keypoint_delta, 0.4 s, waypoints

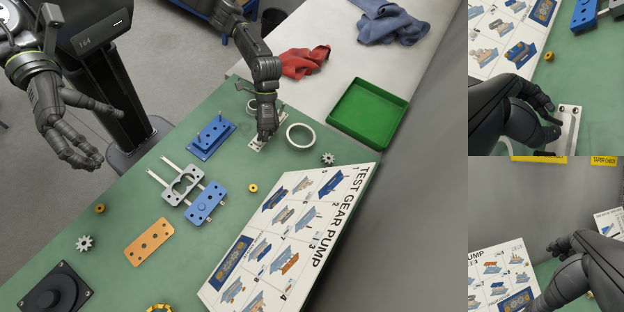R -182 316 201, 75 65 -15, -2 -21 -98, 81, tips 13 -10 103, 18 89 104, 3 90 105, -11 90 102, -24 88 86. L 111 640 423, 0 100 0, -14 0 99, 18, tips 13 -24 104, 20 -55 105, 5 -54 105, -8 -34 56, -17 -33 50. Base. Camera 690, 4 88 47, 100 -4 0

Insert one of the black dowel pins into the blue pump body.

R500500500 L500500500502499487499499513t500494500i500507500m500508500r500500500l500500500 B500500500
